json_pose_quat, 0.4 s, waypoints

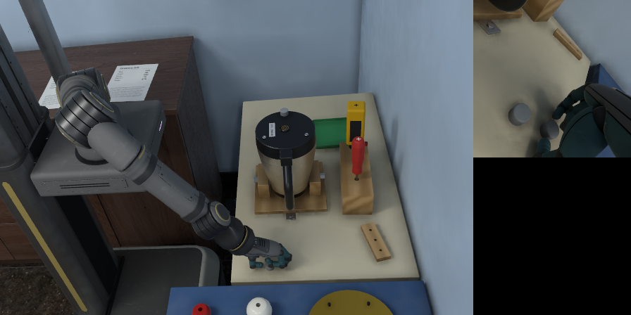R 469 -264 0, 0 0 -100, 100 1 0, 18, tips 14 18 91, 14 61 92, 5 37 62. Base. Camera 550 -928 952, -13 73 -67, 99 6 -13
{"arm": {"position": [0.469, -0.264, 0.000], "rotation": [0.001, -0.703, -0.712, 0.001], "gripper": 0.018, "thumb": [0.014, 0.018, 0.091], "index": [0.014, 0.061, 0.092], "middle": [0.005, 0.037, 0.062]}, "base": [0.000, 0.000, 0.000]}

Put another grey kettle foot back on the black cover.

{"arm": {"position": [0.469, -0.264, -0.001], "rotation": [0.000, -0.703, -0.712, 0.001], "gripper": 0.011, "thumb": [0.015, 0.023, 0.091], "index": [0.015, 0.056, 0.092], "middle": [0.005, 0.037, 0.063]}}
